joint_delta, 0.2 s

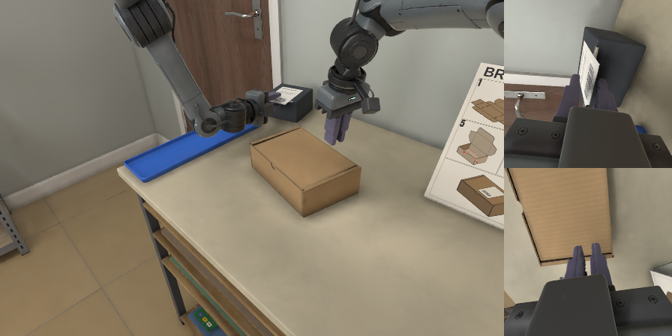R joints 45 20 -79 88 -68 -38 66, 380 -13 150, 4 17 -98, 97 -23 0, 12. L joints 27 19 -110 29 61 -31 3, 543 326 80, 97 19 -18, -17 -3 -98, 24. Torso joints 617. Base. Camera -200 -417 560, 53 63 -57, 72 -68 -8

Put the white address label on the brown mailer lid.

L500501500503500499498476 B500500500
